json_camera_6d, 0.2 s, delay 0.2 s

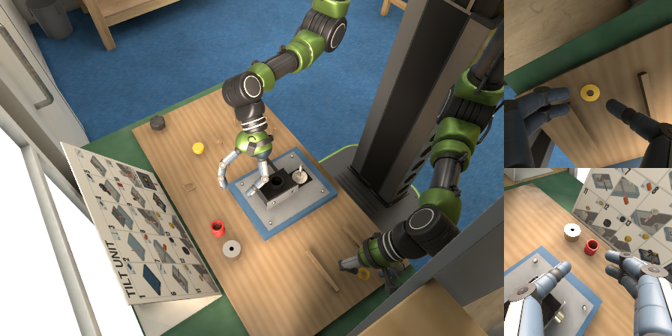R -36 46 884, -36 91 20, -93 -35 -8, 48, tips 0 -33 146, 12 32 147, -12 32 147. L 273 246 849, 3 56 83, -100 5 0, 44, tips 0 31 129, 12 -30 131, -12 -30 131. Base. Camera 886, -4 -55 -83
{"right": {"position": [-0.036, 0.046, 0.884], "rotation": [0.004, 0.220, -0.976, -0.934, -0.347, -0.082], "gripper": 0.048, "thumb": [0.000, -0.033, 0.146], "index": [0.012, 0.032, 0.147], "middle": [-0.012, 0.032, 0.147]}, "left": {"position": [0.273, 0.246, 0.849], "rotation": [0.040, 0.829, -0.557, -0.999, 0.049, 0.001], "gripper": 0.044, "thumb": [0.000, 0.031, 0.129], "index": [0.012, -0.030, 0.131], "middle": [-0.012, -0.030, 0.131]}, "base": [0.000, 0.000, 0.000]}

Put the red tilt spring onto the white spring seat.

{"right": {"position": [-0.072, 0.092, 0.898], "rotation": [-0.296, 0.149, -0.943, -0.902, -0.367, 0.226], "gripper": 0.048, "thumb": [0.000, -0.033, 0.146], "index": [0.012, 0.032, 0.146], "middle": [-0.012, 0.032, 0.147]}, "left": {"position": [0.273, 0.246, 0.849], "rotation": [0.039, 0.829, -0.557, -0.999, 0.049, 0.002], "gripper": 0.045, "thumb": [0.000, 0.031, 0.129], "index": [0.012, -0.030, 0.131], "middle": [-0.012, -0.030, 0.131]}, "base": [0.000, 0.000, 0.000]}
